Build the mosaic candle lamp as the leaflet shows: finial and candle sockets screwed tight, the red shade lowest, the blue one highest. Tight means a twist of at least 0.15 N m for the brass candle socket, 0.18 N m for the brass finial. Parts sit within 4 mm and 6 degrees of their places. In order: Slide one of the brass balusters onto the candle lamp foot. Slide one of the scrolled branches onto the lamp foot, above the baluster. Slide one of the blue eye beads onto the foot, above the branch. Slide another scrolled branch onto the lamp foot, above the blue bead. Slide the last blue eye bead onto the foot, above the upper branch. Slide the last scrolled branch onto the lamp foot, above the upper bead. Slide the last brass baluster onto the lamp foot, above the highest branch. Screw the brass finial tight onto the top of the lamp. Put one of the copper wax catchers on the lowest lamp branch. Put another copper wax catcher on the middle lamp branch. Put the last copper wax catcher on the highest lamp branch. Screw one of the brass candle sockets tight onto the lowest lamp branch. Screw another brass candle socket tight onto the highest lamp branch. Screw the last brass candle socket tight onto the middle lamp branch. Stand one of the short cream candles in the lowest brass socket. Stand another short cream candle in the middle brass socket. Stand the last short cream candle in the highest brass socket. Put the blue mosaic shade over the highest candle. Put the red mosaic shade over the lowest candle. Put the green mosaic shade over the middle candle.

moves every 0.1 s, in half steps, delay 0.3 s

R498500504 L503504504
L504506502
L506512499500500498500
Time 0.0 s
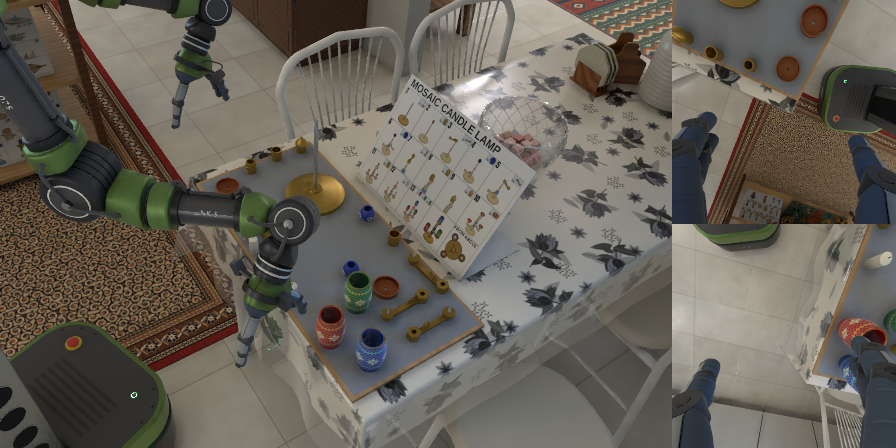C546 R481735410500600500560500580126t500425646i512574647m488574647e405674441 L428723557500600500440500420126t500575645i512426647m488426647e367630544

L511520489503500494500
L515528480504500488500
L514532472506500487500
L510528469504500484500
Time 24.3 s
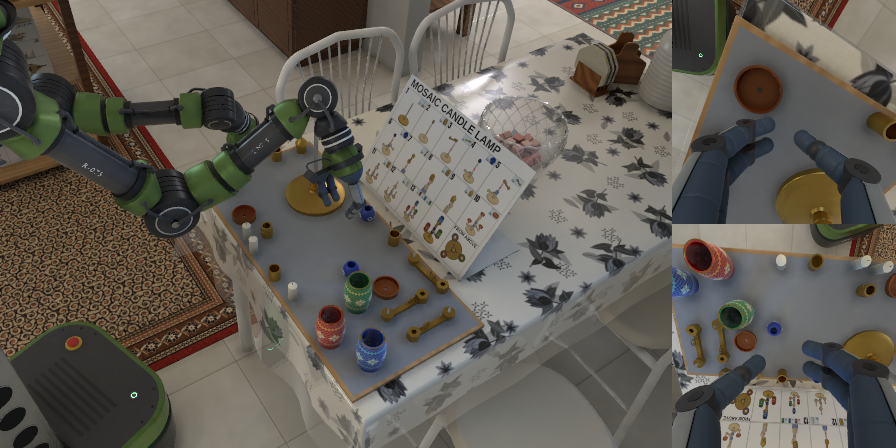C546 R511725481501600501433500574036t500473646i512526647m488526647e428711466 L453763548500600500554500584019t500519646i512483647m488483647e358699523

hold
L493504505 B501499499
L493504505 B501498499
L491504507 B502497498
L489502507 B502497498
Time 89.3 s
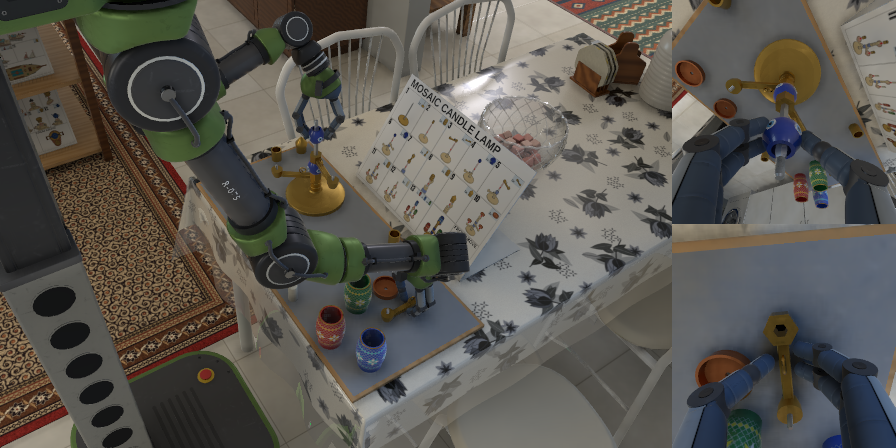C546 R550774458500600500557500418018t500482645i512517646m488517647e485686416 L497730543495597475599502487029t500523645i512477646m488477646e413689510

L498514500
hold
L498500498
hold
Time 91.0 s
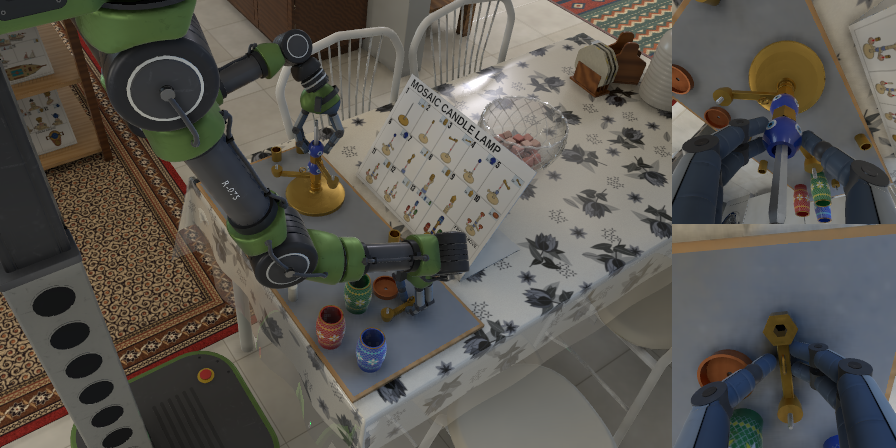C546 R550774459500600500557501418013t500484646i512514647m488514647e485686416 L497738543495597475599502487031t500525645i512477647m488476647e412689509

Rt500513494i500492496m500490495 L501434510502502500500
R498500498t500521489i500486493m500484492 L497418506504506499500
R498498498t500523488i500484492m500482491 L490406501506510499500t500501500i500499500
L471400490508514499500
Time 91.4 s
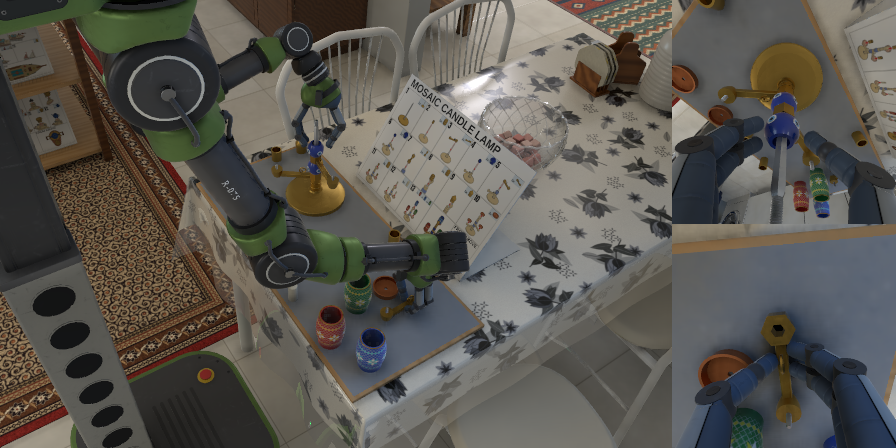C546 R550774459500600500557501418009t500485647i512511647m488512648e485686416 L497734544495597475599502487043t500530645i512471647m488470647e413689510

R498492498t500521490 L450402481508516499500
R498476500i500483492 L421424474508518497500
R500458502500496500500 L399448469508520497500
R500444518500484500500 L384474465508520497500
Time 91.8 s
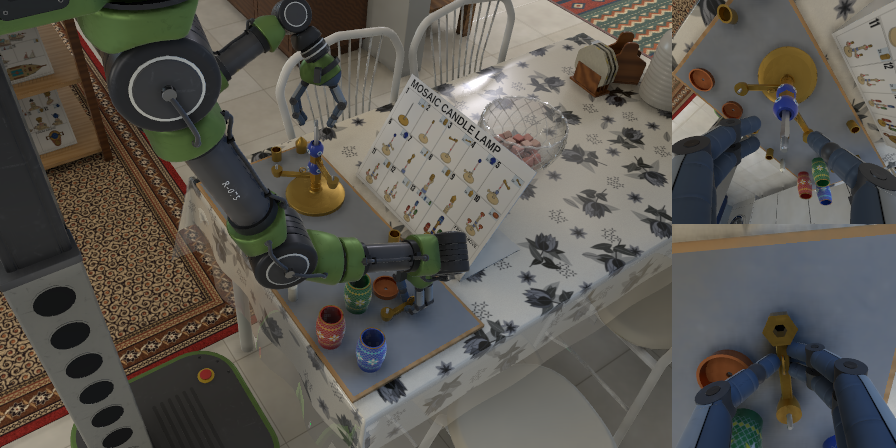C546 R550774459500600500557500418006t500488645i512511646m488511647e485686415 L496718545495598479598502482047t500532645i512469647m488468647e414688511

R501438538500468500500 L378490464508520497500
R506440565500448500500 L378510464508520497500
R507442586498434500500 L383530467510522497500
R508450596498426502500 L399558469508522497500
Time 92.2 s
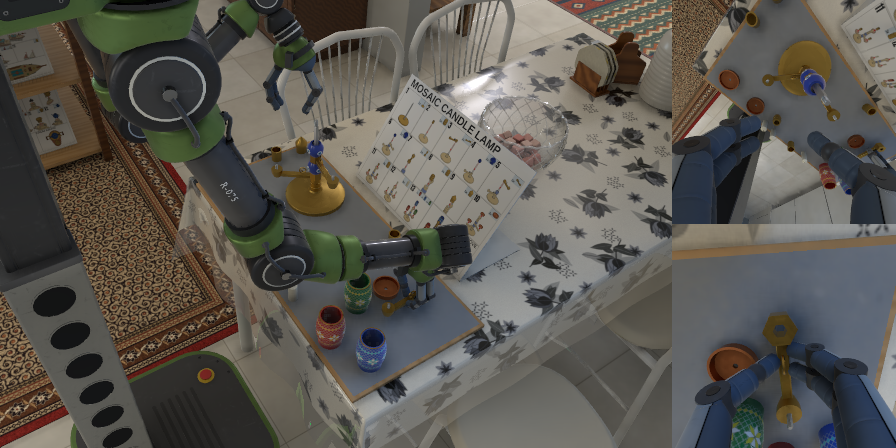C546 R550769459500600500559500419006t500488645i512511646m488511647e483686415 L481707540495599486596501471047t500532645i512469647m488468647e405690505

R508454598498424502500 L415580475508520497500
R508458594500422502500 L440600482509518495500
R507460588500422500500 L461612489509518495500
R505460583498422500500 L480612495509516495500
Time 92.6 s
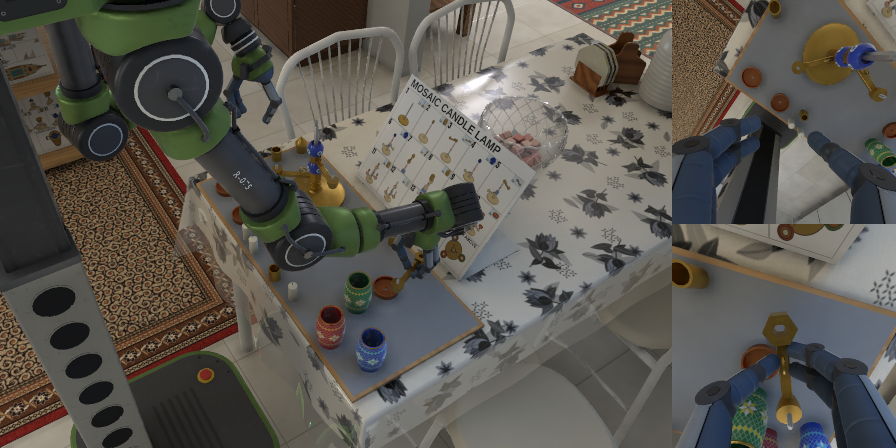C546 R551759473500600499584499446006t500488645i512511646m488511647e492682424 L460712534496600492591500459047t500532645i512469647m488468647e389691491

R506462581498422500500 L490604499509514495500
R500460579498422498500 L490582497
R494458576501422496500 L489558494502506498500
R489456573503422492500 L489530493
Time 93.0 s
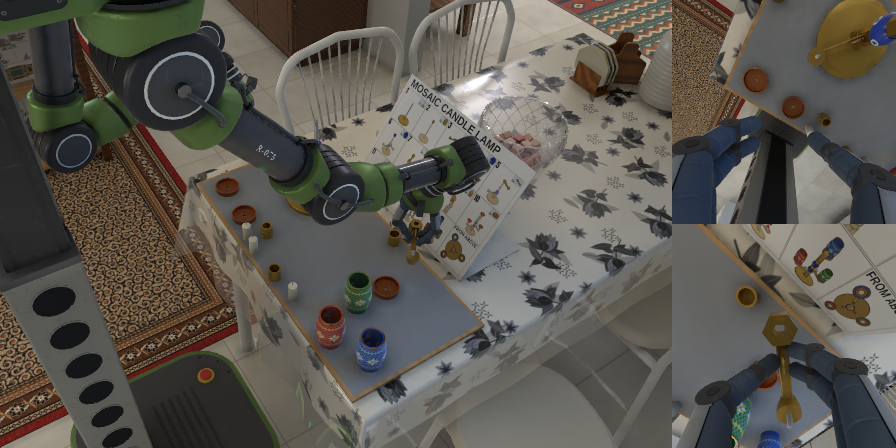C546 R553752489501600499600499491006t500488645i512511646m488511647e503670439 L452730532498600497586500449047t500532645i512469647m488468647e379689481

R487458571506422489500
R483462570508422487500 L497502496
R481464570508422485500
R479464570508424483500
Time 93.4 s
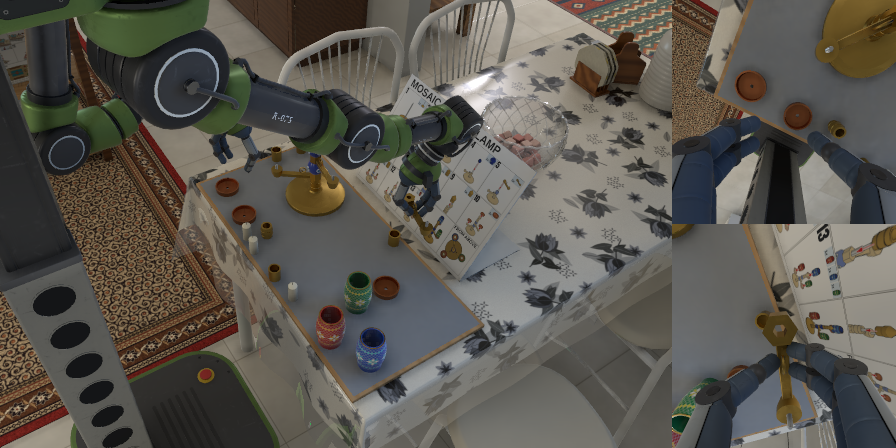C546 R553745503503600500592497538006t500488645i512511646m488511647e509655455 L451742531499600500584500445047t500532645i512469647m488468647e377688478

R473466567508424483500
R467466564506424485500
R460464559502424486500
R453462554500422488500
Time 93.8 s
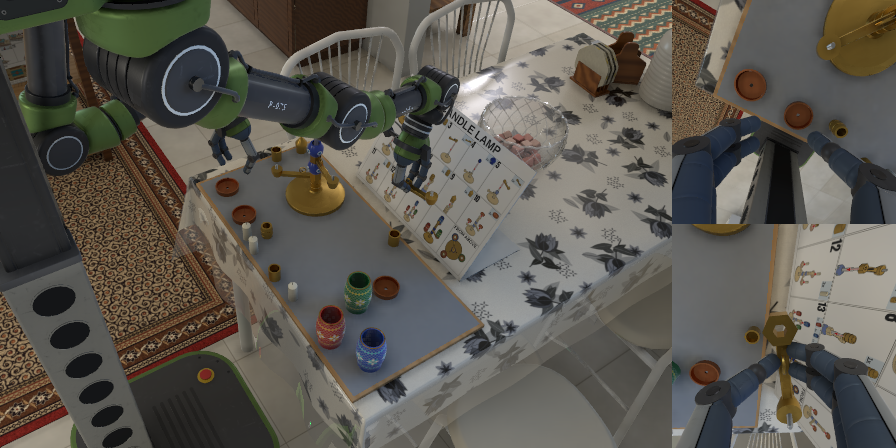C546 R550739516510599508563487576006t500488645i512511646m488511647e503654462 L451743531500600500584500445047t500532645i512469647m488468647e377688478

R445462549495422489500
R440462543493422491500
R435460538489424491500
R427458535487424492500
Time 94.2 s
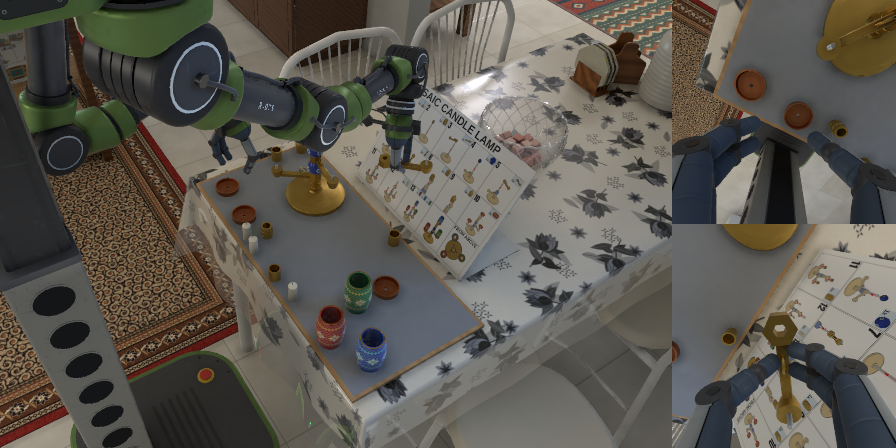C546 R544733528513598516520482596006t500488645i512511646m488511647e494659464 L451743531500600500584500445047t500532645i512469647m488468647e377688478

R419454534483424494500
R413450537480424497500
R406448540478426501500t500520490m500482491
R408448543480430501500
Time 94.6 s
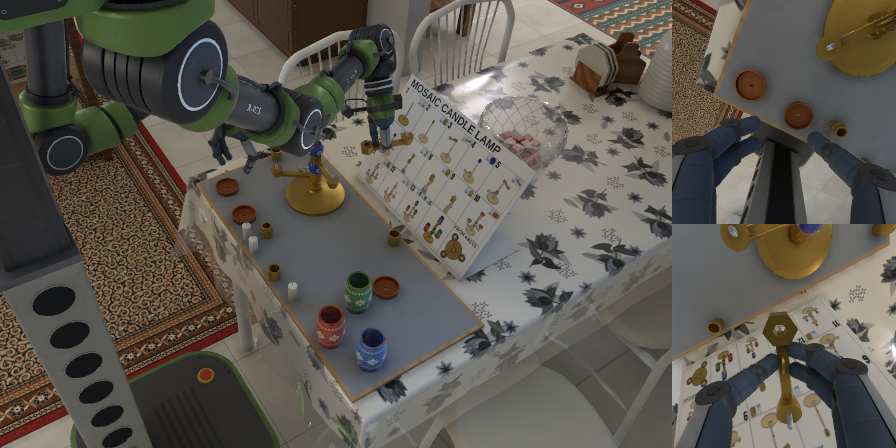C546 R532727535510598516473487595006t500488645i512511646m488511647e484663465 L451743531500600500584500445047t500532645i512469647m488468647e377688478

R414450543486436502500
R429458535492448501500
R448468528496462501500
R470480512498478500500
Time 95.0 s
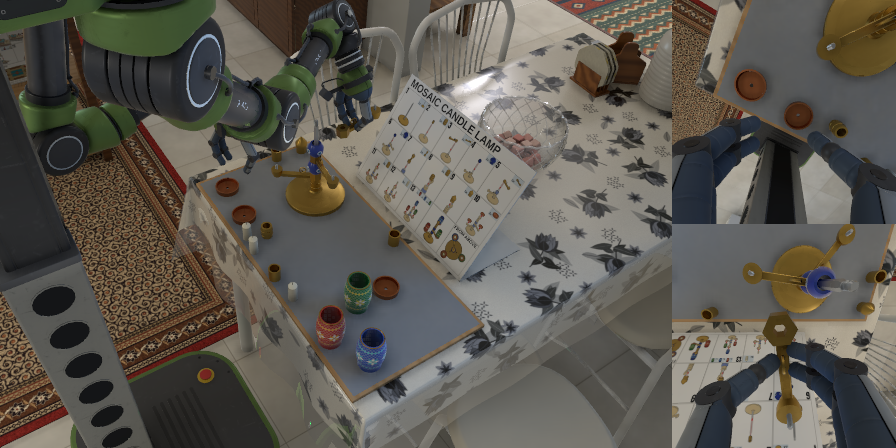C546 R516718542505600507433498574006t500488645i512511646m488511647e475663469 L451743531500600500584500445047t500532645i512469647m488468647e377688478

R487490504
hold
hold
hold
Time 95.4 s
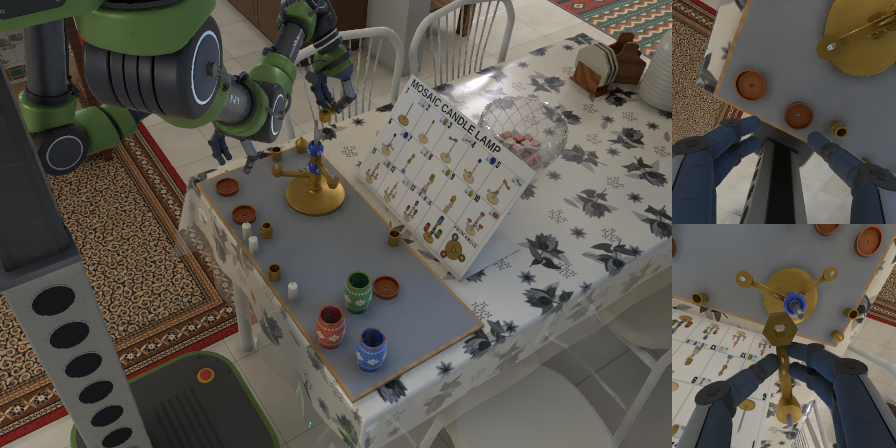C546 R506712548503600504416501554006t500488645i512511646m488511647e470662471 L451743531500600500584500445047t500532645i512469647m488468647e377688478

hold
R499496496
hold
hold
Rt500519491i500482491
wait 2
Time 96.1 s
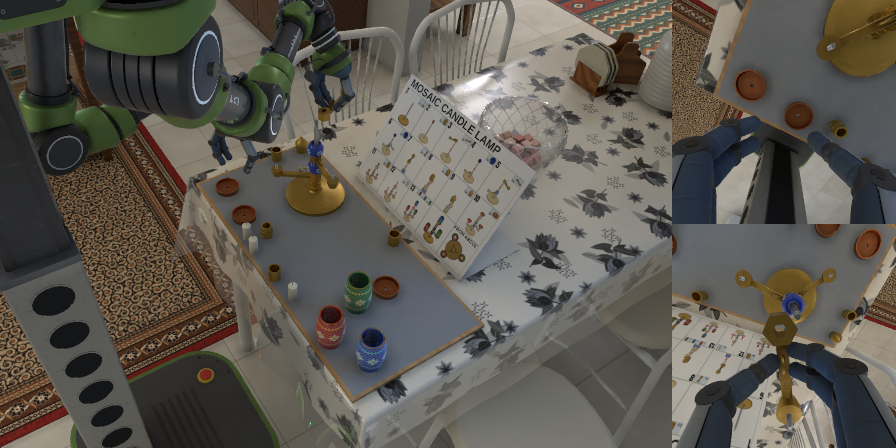C546 R505712548504600504415501553006t500488645i512511646m488511647e470662471 L451743531500600500584500445047t500532645i512469647m488468647e377688478

R488498500503500504500
R477500505507500507500
R475504507507500507500
R479506505505500505500
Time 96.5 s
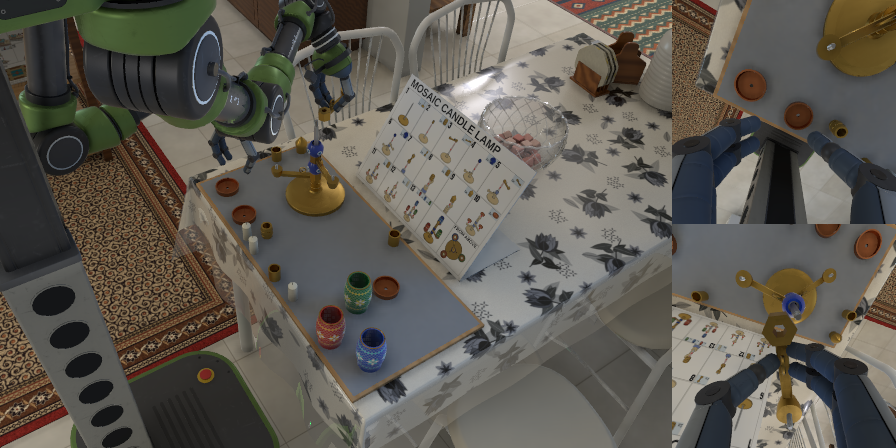C546 R505712548503600504415501553006t500488645i512510646m488511647e470662471 L451743531500600500584500445047t500532645i512469647m488468647e377688478

R488510500503500504500
R494512497
R499514496
R500512498
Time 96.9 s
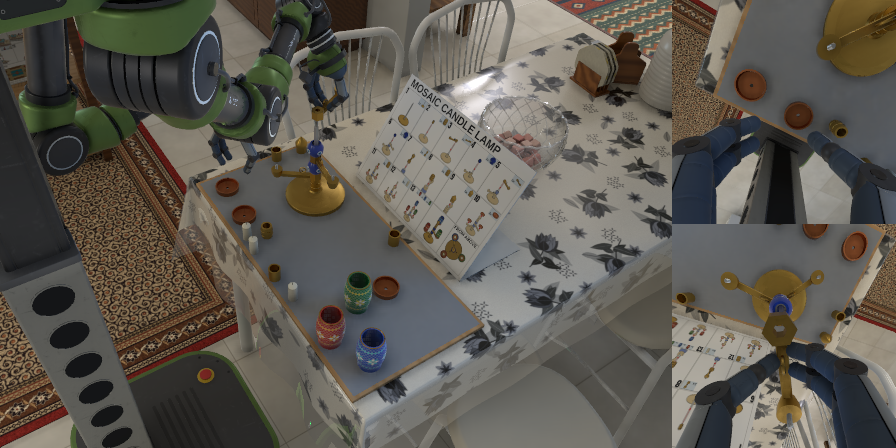C546 R501713550500600507415496553006t500487645i512510646m488511647e469663471 L451743531500600500584500445047t500532645i512469647m488468647e377688478

R500514498
R500516498
R500516498
R500514498
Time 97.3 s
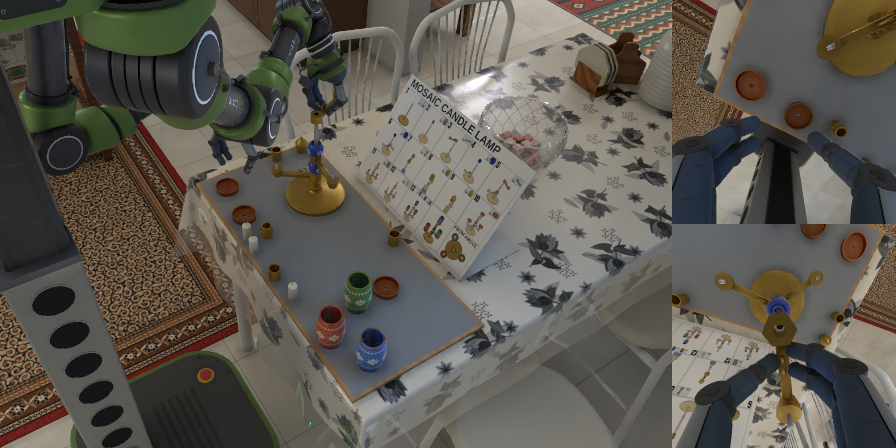C546 R501716550498600508415494553006t500487645i512510646m488511647e469663470 L451743531500600500584500445047t500532645i512469647m488468647e377688478

R500510498
R498510498
R499510496
R499510496
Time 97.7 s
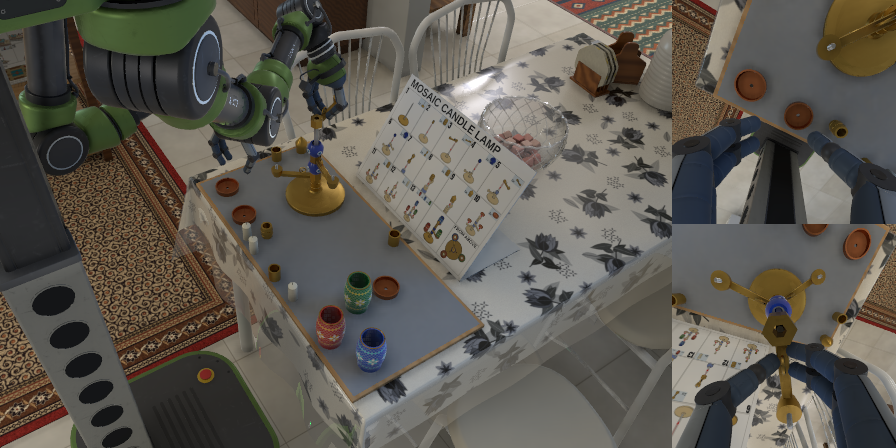C546 R501719550498600508415494553006t500487645i512510646m488511647e469663470 L451743531500600500584500445047t500532645i512469647m488468647e377688478

R499512496
R498514498
R500510498
R500504498
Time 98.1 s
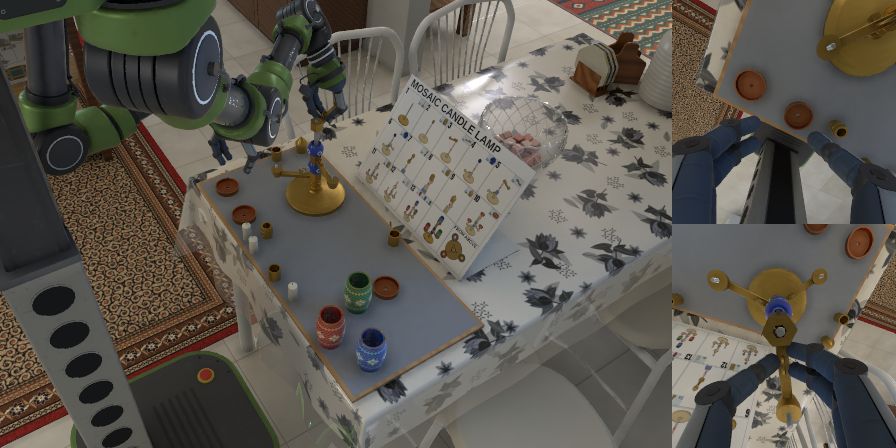C546 R501721550498600508415494553006t500487645i512510646m488511647e469663470 L451743531500600500584500445047t500532645i512469647m488468647e377688478

hold
hold
hold
R500514498500500500500
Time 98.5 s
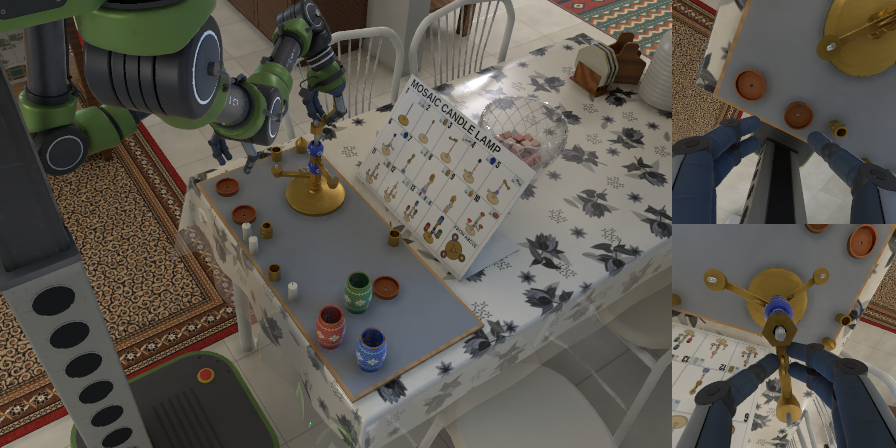C546 R501723550498600508415494553006t500487645i512510646m488511647e469663470 L451743531500600500584500445047t500532645i512469647m488468647e377688478

R500530498498500500500
R499538496
R498532498
R499524496
R501518496
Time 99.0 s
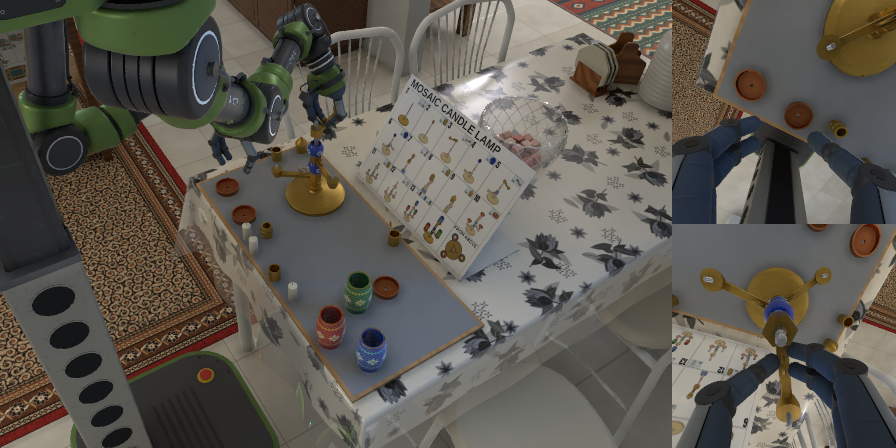C546 R501726550498600507415495553006t500488645i512511646m488511647e469662471 L451743531500600500584500445047t500532645i512469647m488468647e377688478

R501512496
hold
hold
hold
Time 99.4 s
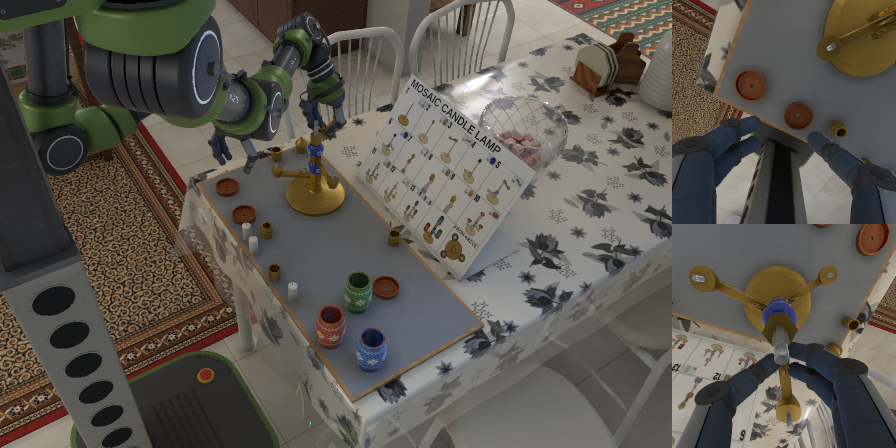C546 R501731550498600507415495553006t500488645i512511646m488511647e469661472 L451743531500600500584500445047t500532645i512469647m488468647e377688478

Rt500510496i500491496m500490496 Lt500495500i500505500m500505500
Rt500501500i500499500m500499500
Rt500498500i500501500m500502500 Lt500499500i500501500m500501500
R498496498t500497500i500503500m500503500 Lt500494499i500505499m500505499
R499480496t500497499i500503499m500504499 Lt500499500i500501500m500501500
R499462494t500493500i500508500m500508500 Lt500493499i500506499m500506499
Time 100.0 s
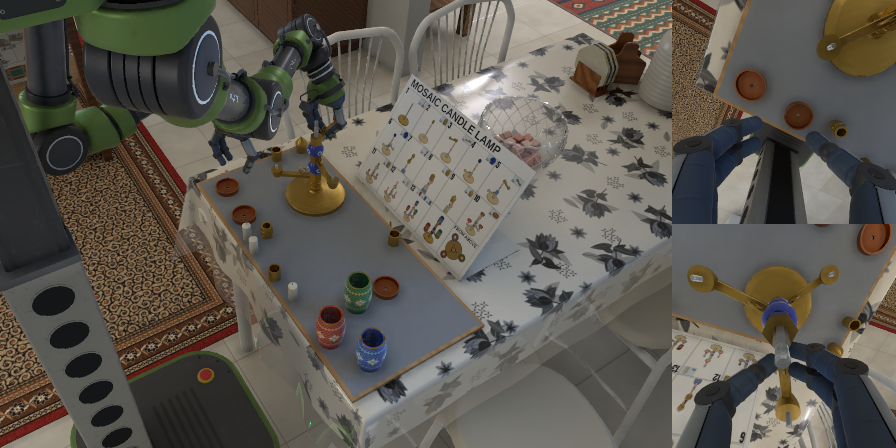C546 R501732550498600507416495553007t500487646i512511646m488511647e469661472 L451743531500600500584500445041t500529645i512472647m488471647e377688478

R498450486t500485500i500516500m500516500 Lt500501500i500499500m500500501
R493448475t500478500i500522501m500522500 Li500499500
R482466449500498500500t500479500i500522500m500523500 Lt500503501
R470488423498496500500i500516500 Lm500499500
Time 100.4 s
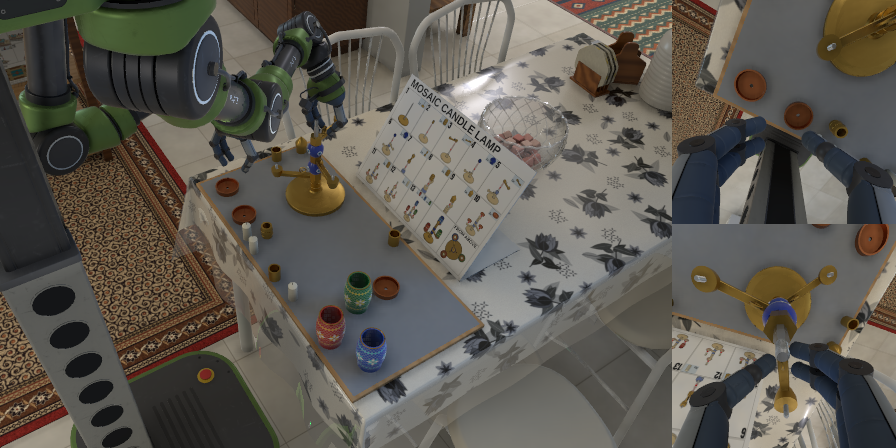C546 R501729550499600507415495553015t500483645i512515646m488515647e469662471 L451743531500600500584500445035t500526645i512474646m488474646e377688478

R460510402498494500500
R456522391498494500500
R454528385498492500500m500501500
R457530383500492498500
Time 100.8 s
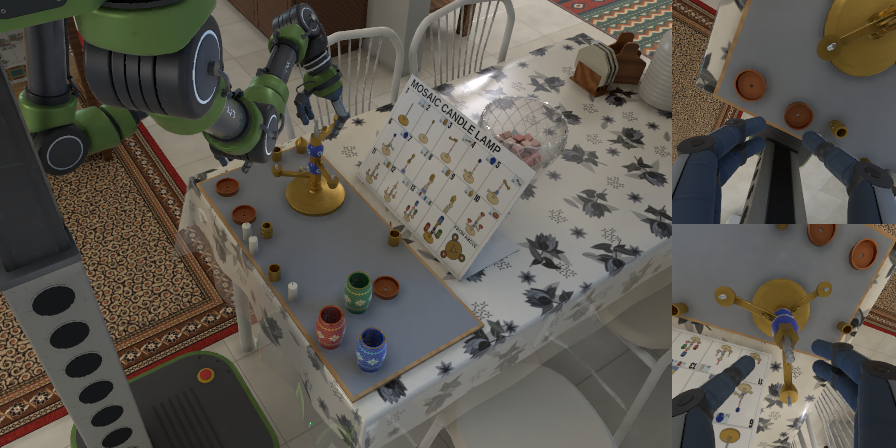C546 R499723543499600507415495552061t500460646i512538647m488539647e467670463 L451743531500600500584500445037t500527645i512474646m488474647e377688478

R465530383500492498500
R475532382498494500500 L501500496500502500500
R493532380494494501500 L510510485500510500500
R511532380492496501500 L520520470500522500500
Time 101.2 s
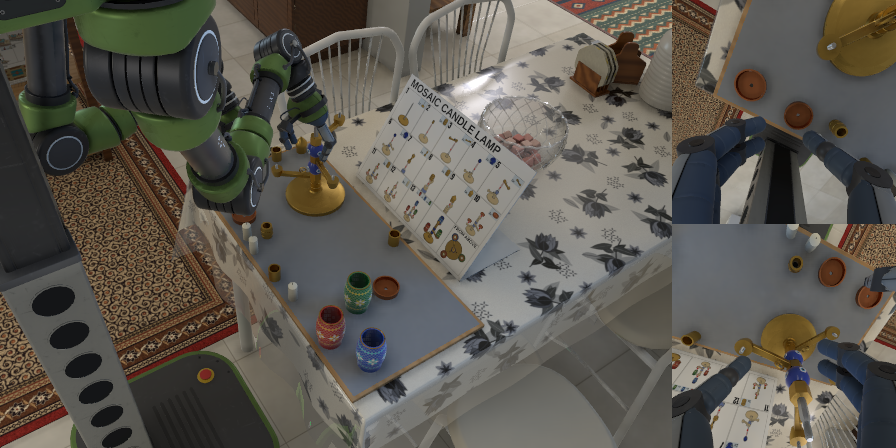C546 R491727523499600507413496548067t500458646i512541647m488542647e462682444 L451743531500600500584500445037t500528646i512474646m488474647e377688478

R531530385494496499500 L534534452502538500500
R546528391496496499500 L544544441502552500500
R563526399496494499500 L549550432500564498500
R577524407496494499500 L549552430498570498500
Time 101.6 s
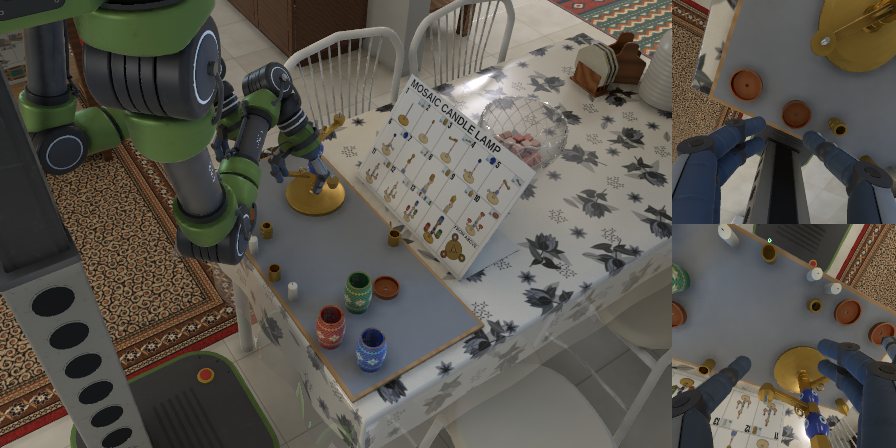C546 R489733502499600504411497545067t500458646i512542647m488542647e458689424 L452744529499600499581500441037t500528646i512474646m488473647e377688479

R584524412496494498500 L549552430498568498500
R585522416496494498500 L547548433498562500500
R583520422 L539540445500548500500
R574518429498496498500 L530530457500534500500
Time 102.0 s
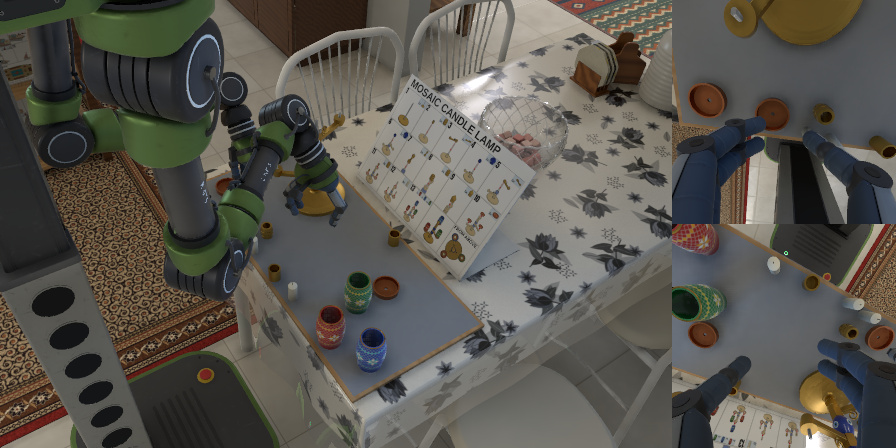C546 R500737484498600502409498542067t500458646i512542647m488542647e457691410 L461753518500600501554501416037t500528646i512474646m488473647e379690487

R558514441 L515516476
R542510457 L506506489
R525504477
R509502489
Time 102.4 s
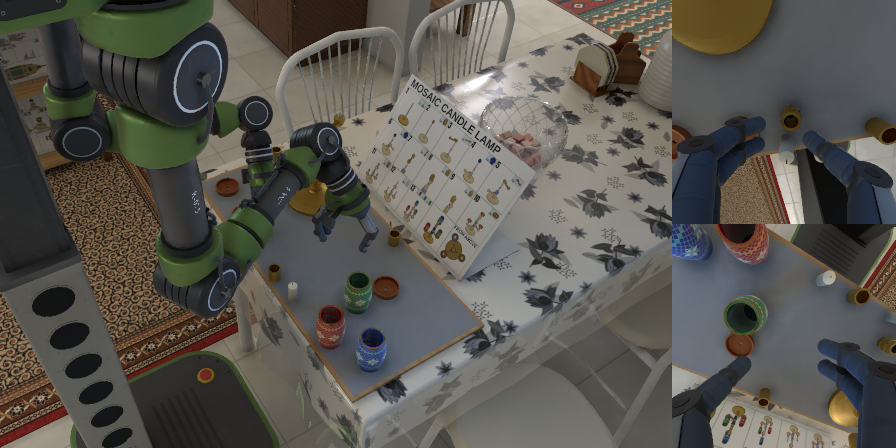C546 R515741470499600501408498540067t500458646i512542647m488542647e454691404 L468761508499600501525501403037t500528646i512474646m488473647e385691493

hold
hold
hold
hold
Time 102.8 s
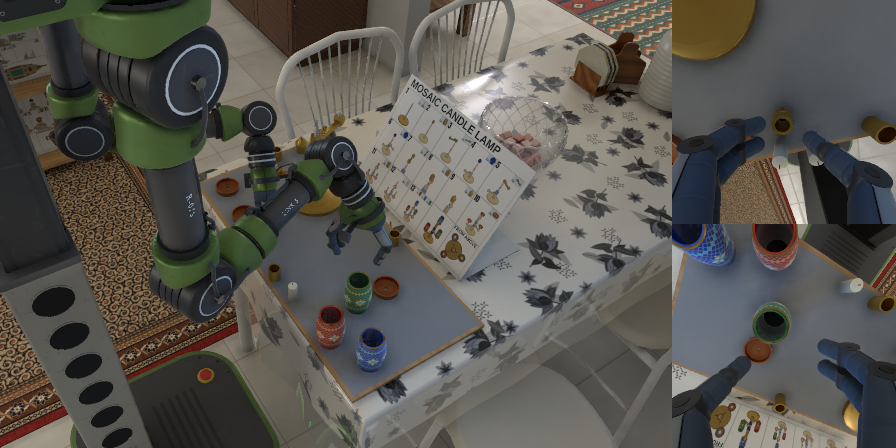C546 R521743465499600500408499539067t500458646i512542647m488542647e453691402 L469762507500600501522501403037t500528646i512474646m488473647e386691494

hold
hold
R500500502
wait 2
R498498500
hold
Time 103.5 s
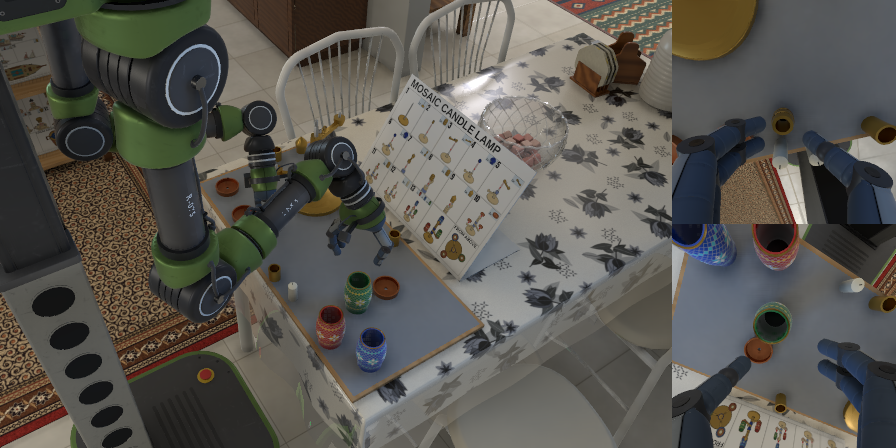C546 R521743465500600500408499539067t500458646i512542647m488542647e453691402 L469762507500600501522501403037t500528646i512474646m488473647e386691494

L498502498
L498512498
L498524500498502498500
L500536500
L500542500
L498538498
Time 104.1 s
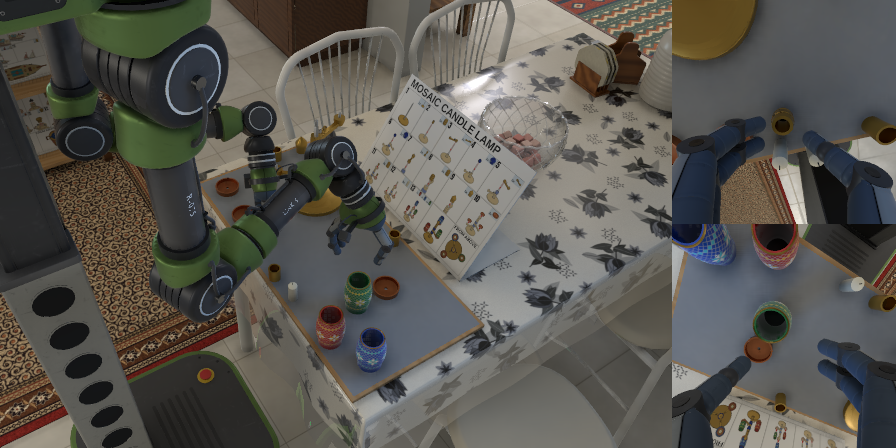C546 R521743465500600500408499539067t500458646i512542647m488542647e453691403 L469762507500600501522501403037t500528646i512474646m488473647e386691494

L498532498
L498520498
hold
hold
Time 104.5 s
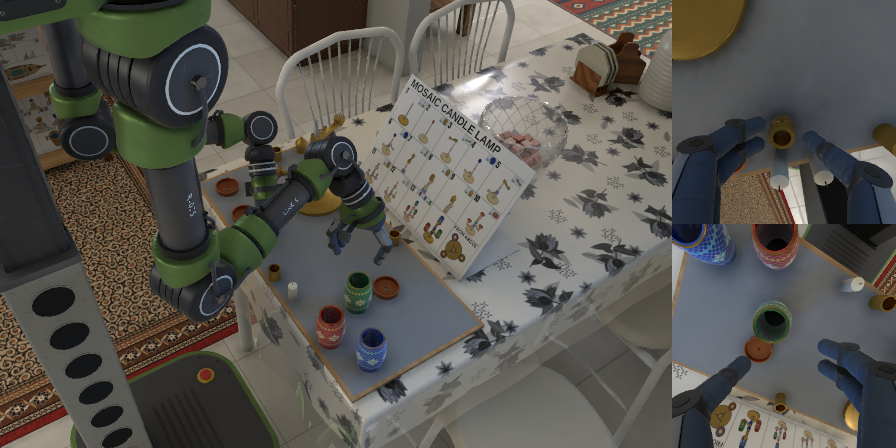C546 R521743465500600500408499539067t500458646i512542647m488542647e453691403 L470769507500600500522500402037t500528646i512474646m488473647e388691494

hold
Lt500495500i500503501m500505500
Li500504501m500506500
Lt500495500i500505500
Lt500495500i500506500m500506500
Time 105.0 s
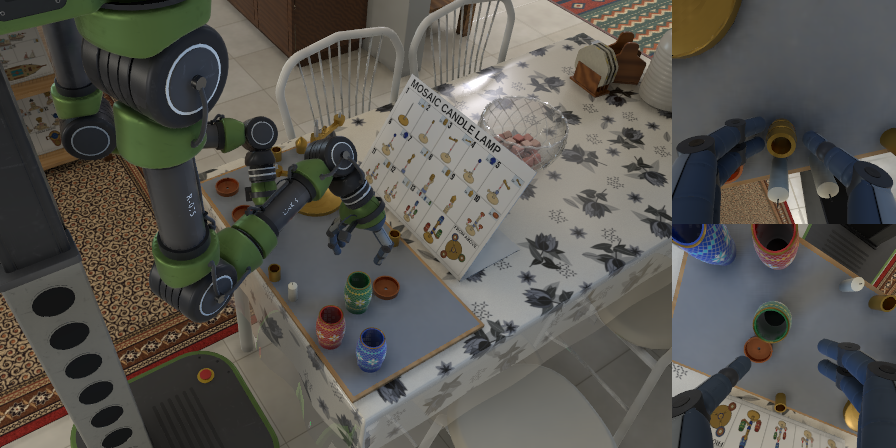C546 R521743465500600500408499539067t500458646i512542647m488542647e453691403 L470772507501600500522500402037t500528646i512474646m488473647e388691494

Lt500495500i500506500m500506500
Lt500495500i500505500m500506500
Lt500495500i500506500m500503500
Lt500497499i500503499m500503499
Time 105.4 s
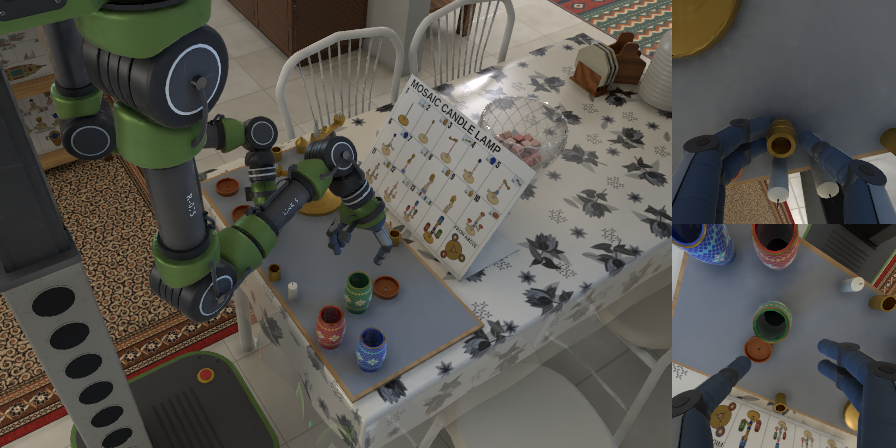C546 R521743465500600500408499539067t500458646i512542647m488542647e453691403 L470772507501600500522500402026t500522646i512478647m488479647e388691494

Lt500493497i500506498m500506498
L498496500t500488495i500509496m500510496
L498480500m500510496
L498460500500498500500t500488495i500510496m500511496
L500440500500494500500
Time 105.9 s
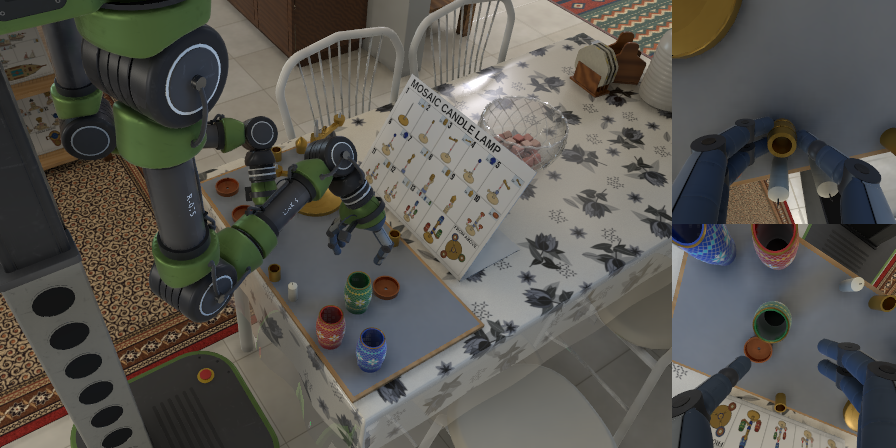C546 R521743465500600500408499539067t500458646i512542647m488542647e453691403 L469772507501600500522500402020t500519646i512482647m488482647e388691494

L502426502500488500500
L503406504500480500500
L505390505500474500500
L505380507500468500500
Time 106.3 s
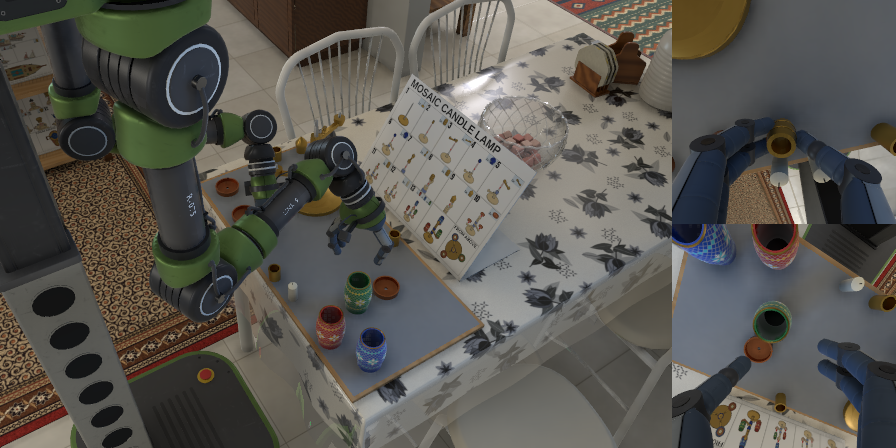C546 R521743465500600500408499539067t500458646i512542647m488542647e453691403 L470766507501600500523500403018t500518645i512482647m488483647e387691494

L505376507500464500500
L507374509500460500500
L509374511500458502500
L514376518500458502500
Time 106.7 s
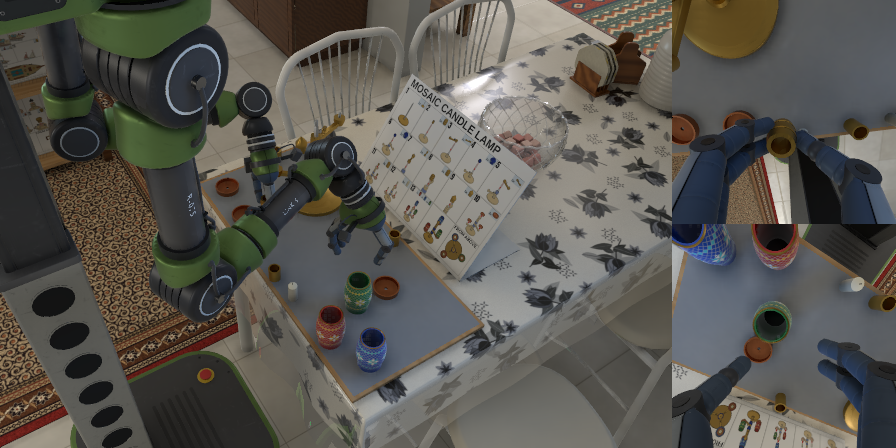C546 R521743465500600500408499539067t500458646i512542647m488542647e453691403 L470748508501600500537500407018t500518645i512482647m488483647e383691492

L523382527500458500500
L536398547500458500500
L550416563500458500500
L564446581500460500500
